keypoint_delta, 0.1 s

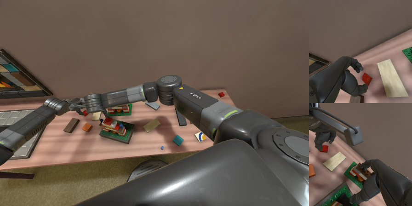R -271 559 351, 0 100 -4, -18 4 98, 91, tips 15 -6 124, 23 100 125, 6 100 123, -10 40 66, -21 39 60. L -472 614 388, 0 100 0, 35 0 -94, 43, tips 14 -18 124, 24 -76 125, 6 -76 126, -9 -40 66, -21 -39 60. Base. Head -20 54. Camera 664, 0 81 59, 100 0 0

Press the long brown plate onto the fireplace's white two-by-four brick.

R501501506501493492503504483t501499500i500499500m501500503r500500500l500500499 L499501502507500508494500492t500500500i500500500m500500500r500500500l500500500 B500500500
